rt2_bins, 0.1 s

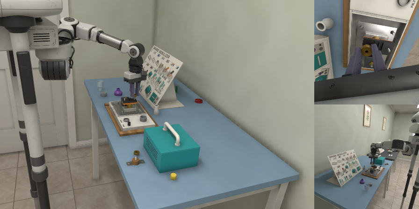R 629 54 959, 0 0 -100, -98 -21 0, 22. Base. Camera 13 -1093 1490, 50 76 -41, 85 -52 7

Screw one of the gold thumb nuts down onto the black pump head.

0 128 128 127 128 128 128 255 128 128 128
